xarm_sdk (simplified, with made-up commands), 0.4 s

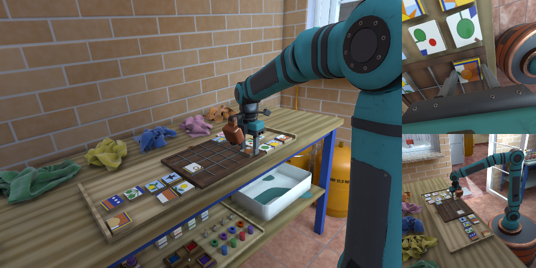R 594 -216 44, 0 0 -100, -100 -8 0, 53. Camera -20 380 457, 79 -49 -37, -55 -83 -9
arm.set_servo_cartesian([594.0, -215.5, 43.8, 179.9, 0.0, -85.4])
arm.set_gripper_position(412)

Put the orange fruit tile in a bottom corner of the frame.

arm.set_servo_cartesian([593.8, -216.2, 43.5, 180.0, 0.1, -85.5])
arm.set_gripper_position(527)
